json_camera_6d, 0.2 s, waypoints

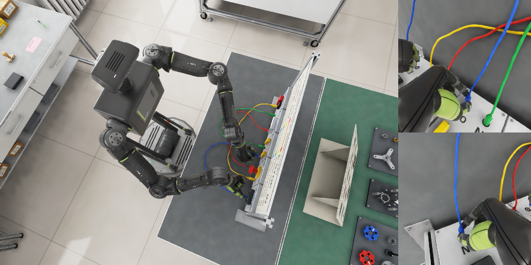R 209 312 1161, 58 79 18, 23 -37 90, 0, tips 12 37 125, 16 59 126, 7 44 66, -10 42 58, -21 41 53. L 285 113 1219, 86 12 49, 32 -89 -34, 1, tips 12 -36 123, 16 -59 126, 6 -45 66, -10 -42 58, -21 -41 53. Base. Camera 1290, -7 -30 -95
{"right": {"position": [0.209, 0.312, 1.161], "rotation": [-0.779, 0.485, 0.397, 0.229, -0.369, 0.901], "gripper": 0.000, "thumb": [0.012, 0.037, 0.125], "index": [0.016, 0.059, 0.126], "middle": [0.007, 0.044, 0.066], "ring": [-0.010, 0.042, 0.058], "little": [-0.021, 0.041, 0.053]}, "left": {"position": [0.285, 0.113, 1.219], "rotation": [-0.393, -0.445, 0.804, 0.317, -0.887, -0.336], "gripper": 0.001, "thumb": [0.012, -0.036, 0.123], "index": [0.016, -0.059, 0.126], "middle": [0.006, -0.045, 0.066], "ring": [-0.010, -0.042, 0.058], "little": [-0.021, -0.041, 0.053]}, "base": [0.000, 0.000, 0.000]}

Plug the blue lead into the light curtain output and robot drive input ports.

{"right": {"position": [0.210, 0.310, 1.162], "rotation": [-0.770, 0.477, 0.424, 0.272, -0.356, 0.894], "gripper": 0.000, "thumb": [0.014, 0.046, 0.122], "index": [0.017, 0.050, 0.124], "middle": [0.007, 0.044, 0.065], "ring": [-0.010, 0.042, 0.057], "little": [-0.021, 0.041, 0.053]}, "left": {"position": [0.288, 0.117, 1.220], "rotation": [-0.413, -0.415, 0.811, 0.270, -0.906, -0.327], "gripper": 0.000, "thumb": [0.014, -0.043, 0.122], "index": [0.016, -0.051, 0.124], "middle": [0.006, -0.044, 0.065], "ring": [-0.010, -0.043, 0.058], "little": [-0.021, -0.041, 0.053]}, "base": [0.000, 0.000, 0.000]}
